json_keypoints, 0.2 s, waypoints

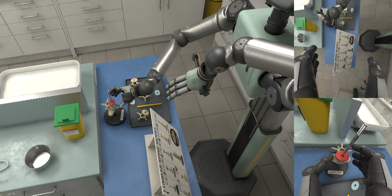R 717 -138 180, 78 -22 -59, -3 -95 32, 47, tips 0 -33 145, 23 32 147, 0 32 146, -23 32 147. L 394 147 541, 25 -26 -93, -97 -4 -25, 126, tips 0 76 145, 23 -74 147, 0 -74 147, -23 -74 147. Base. Camera 572 718 1274, -3 -61 -79, -99 10 -4
{"right": {"points": [623.7, -111.7, 250.0, 718.2, -106.5, 168.9, 716.0, -170.3, 190.1], "thumb": [0.0, -33.3, 144.8], "index": [23.0, 31.6, 146.6], "middle": [0.0, 31.7, 146.2], "ring": [-23.0, 32.3, 146.5]}, "left": {"points": [363.7, 177.8, 653.0, 323.3, 144.1, 522.7, 464.6, 149.9, 559.3], "thumb": [0.0, 75.8, 144.9], "index": [23.0, -74.1, 146.5], "middle": [0.0, -74.1, 146.5], "ring": [-23.0, -74.1, 146.5]}, "base": [0.0, 0.0, 0.000]}

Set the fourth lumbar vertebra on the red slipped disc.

{"right": {"points": [592.8, -110.9, 268.2, 687.0, -102.3, 187.0, 687.1, -166.4, 208.3], "thumb": [0.0, -33.2, 144.8], "index": [23.0, 31.8, 146.6], "middle": [0.0, 31.4, 146.2], "ring": [-23.0, 32.2, 146.5]}, "left": {"points": [363.3, 177.5, 653.1, 323.0, 144.0, 522.8, 464.3, 149.7, 559.4]}, "base": [0.1, 0.1, 0.000]}
